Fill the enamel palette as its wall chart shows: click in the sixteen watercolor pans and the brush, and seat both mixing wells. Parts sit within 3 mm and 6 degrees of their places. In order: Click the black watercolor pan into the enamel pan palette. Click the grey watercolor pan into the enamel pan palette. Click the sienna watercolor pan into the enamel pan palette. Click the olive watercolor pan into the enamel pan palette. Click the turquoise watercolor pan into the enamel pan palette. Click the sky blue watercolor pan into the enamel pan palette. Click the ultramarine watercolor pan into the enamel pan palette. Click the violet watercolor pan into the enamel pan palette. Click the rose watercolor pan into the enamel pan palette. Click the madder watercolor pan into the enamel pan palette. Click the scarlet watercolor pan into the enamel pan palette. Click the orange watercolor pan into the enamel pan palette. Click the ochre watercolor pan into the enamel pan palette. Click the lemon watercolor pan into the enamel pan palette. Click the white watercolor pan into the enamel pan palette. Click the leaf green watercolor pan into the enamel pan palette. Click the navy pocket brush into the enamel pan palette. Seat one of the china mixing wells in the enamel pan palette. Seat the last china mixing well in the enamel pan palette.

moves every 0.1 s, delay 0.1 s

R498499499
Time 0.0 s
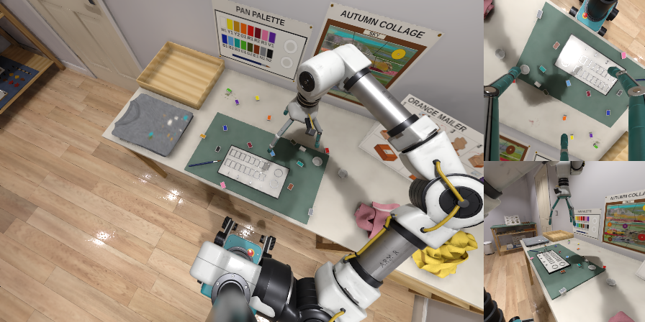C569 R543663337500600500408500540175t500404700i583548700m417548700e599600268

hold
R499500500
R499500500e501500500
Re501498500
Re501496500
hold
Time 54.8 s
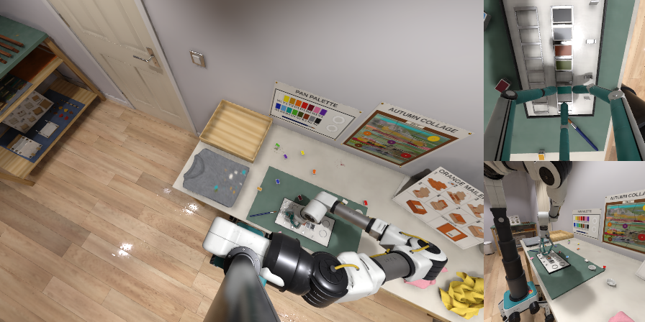C569 R568797282488599505417493445028t500479700i519511700m483510699e640679237

R500508499t500505499i493496498m506497498
R499510499t500506498i491495497m508495497
R499512499
R499511498t500504499
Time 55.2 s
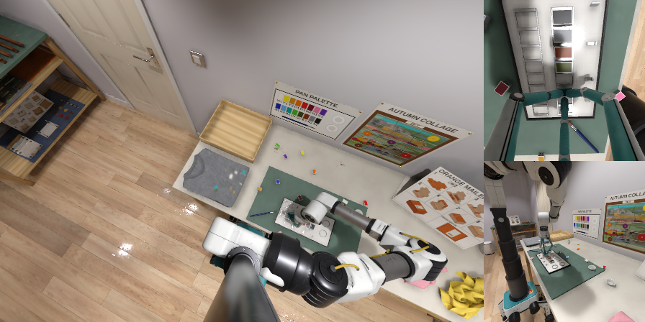C569 R568798282488599505417493445004t500491698i507505698m494504698e640680237

hold
hold
R497502498
R497495498t500502501
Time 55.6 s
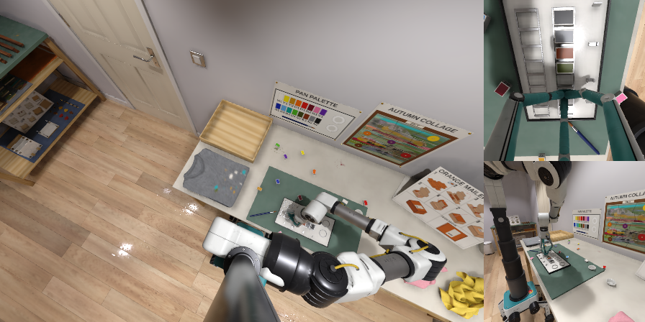C569 R569798283489599506417494444000t500493697i505504697m495503698e640680237

R500490499500499500500t500499501i500499501m501500500
R505486502500495500500t500496501i504502501m496503501
R519483508500487500500t500488501i511506501m489507501
R533483515500478500500t500495501i505503501m494504501e509473489
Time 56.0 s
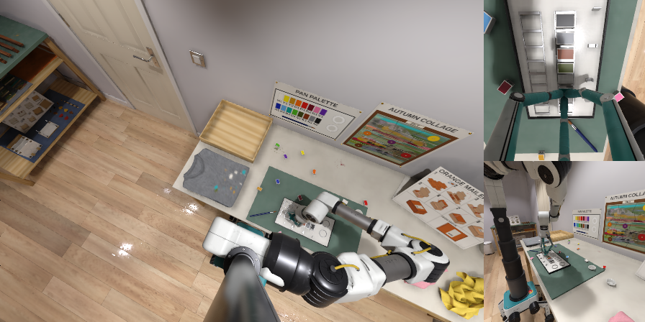C569 R570795283488599504420493440010t500487699i510506699m491505699e641677235

R550487522500468501500t500494501i507504501m493504501
R561492526500461501500t500492501i508505501m492505501
R567497528500457501500t500486500i513507500m487507500
R566500528501457501500t500487500i512507500m488507500
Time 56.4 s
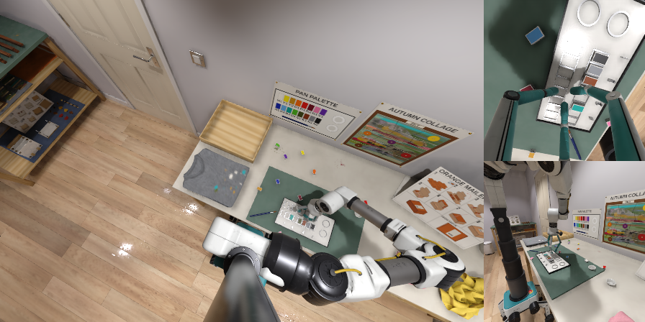C569 R586792289487599500445493417030t500478700i519511700m482511700e643671233

R557505524501463500500
R545510519501470500500
R529512512500480500500t500499500
R515512506
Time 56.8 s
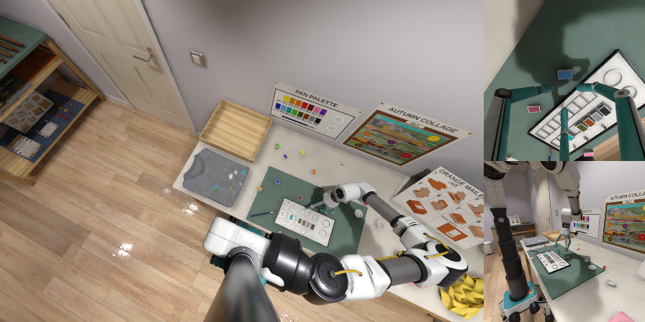C569 R606795297487599494485492401052t500468700i528516699m472516700e642669235

R505508502
R500504500501499499500
hold
hold
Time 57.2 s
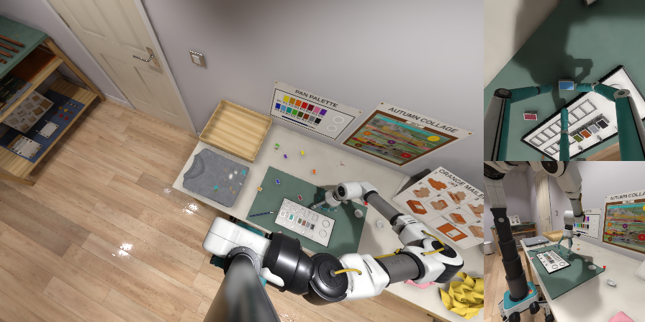C569 R607797298487599494489493401052t500468700i528516699m472516700e642670236

hold
R500503498
R501508497t500502500i498499500m502499500
R501511496t500504499i495497499m505497499
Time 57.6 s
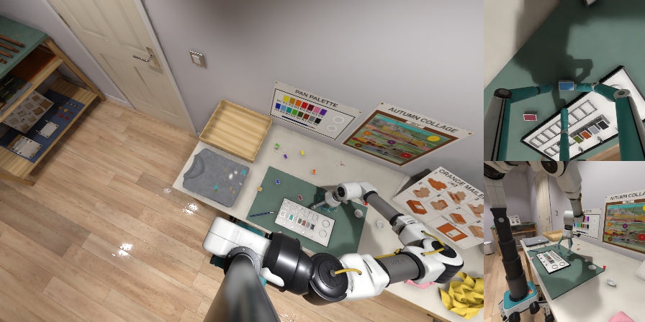C569 R608798297488599494489493401052t500468700i528516699m472516700e642670236

R500511497t500502500i498499500m502499500
R499507498t500506500i495497500m505497500e499502503
R498504499t500511500i492495500m508495500
Rt500503499i496498499m504497499
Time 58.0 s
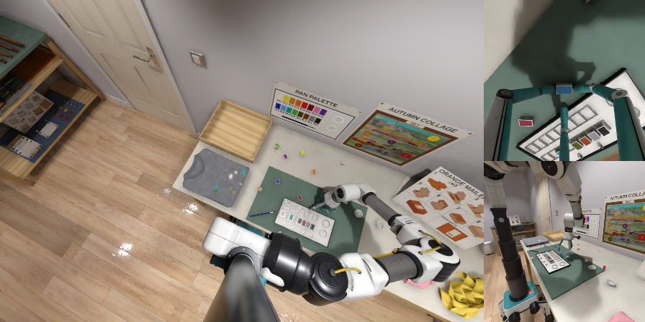C569 R608801297488599494489493401041t500474699i523513699m477513699e641672237

Rt500504498i493496498m507496498
Rt500503499
Rt500506499i494495499m506497499
R499499500
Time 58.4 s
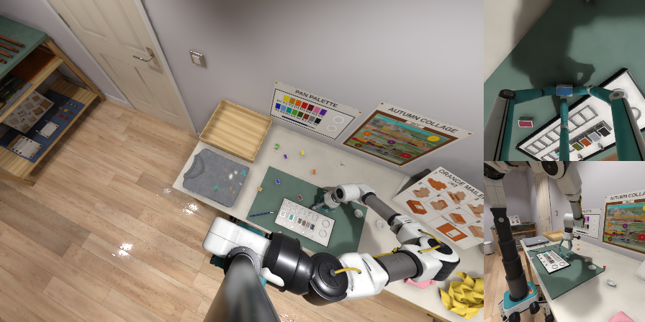C569 R608802297488599494489493401029t500477699i518512698m485509697e641672238

Ri496494499
R499496499
R498490499
R492481498500503500500
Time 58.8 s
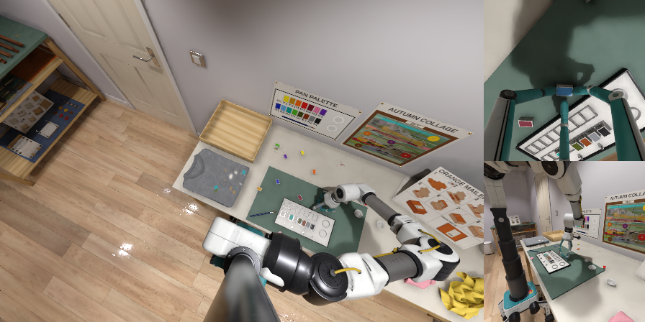C569 R608801297488599494489493401026t500478699i518512699m487507697e641672238

R482474495500508500500
R467473492500515500500
R450478487500523500500i496493498
R438485483500530500500
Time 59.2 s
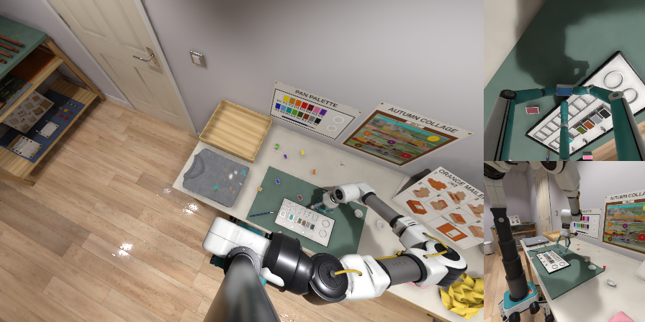C569 R601794295487599496478493403026t500478699i518512699m487507697e642669235

R430492481500534500500
R427497481500536501500e496513511
R426501481500537501500
R433505483499534501500
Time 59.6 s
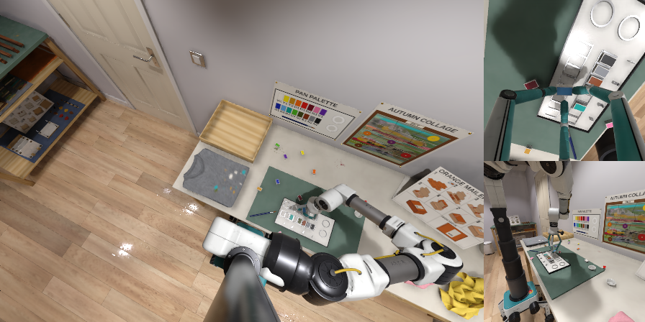C569 R576792289487599502439494421027t500478699i519512699m487507697e641672237

R443510485499529500500
R460514489500521500500
R476515493500512500500i496492498
R488511497
